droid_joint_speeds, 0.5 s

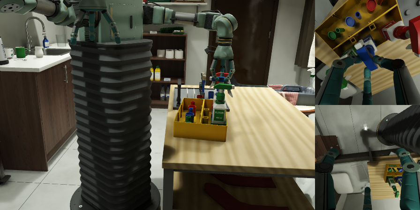R joints 111 71 -81 125 -121 140 95, 339 -345 438, 0 0 -100, 0 100 0, 142, tips 0 -82 147, 71 41 147, -71 41 147. L joints 84 41 -87 95 -130 108 137, 526 221 241, 0 0 -100, -46 89 0, 28, tips 0 22 146, 18 -11 146, -19 -11 146. Torso joints 491. Base. Camera 1130 -933 525, -62 72 -31, 75 66 1

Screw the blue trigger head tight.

[0.00, 0.00, 0.00, 0.00, 0.00, 0.00, 0.00, 0.00, 0.000, 0.000, 0.000, 0.000, 0.000, 0.000, 0.000, 0.000, 0.000, 0.01, -0.01, -0.05, 0.00, 0.03, -0.06, -0.28, 0.94, 0.000, -0.059, -0.035, -0.049, 0.035, -0.035, 0.049, 0.038, -0.035, 0.000, 0.000, 0.000, 0.000]
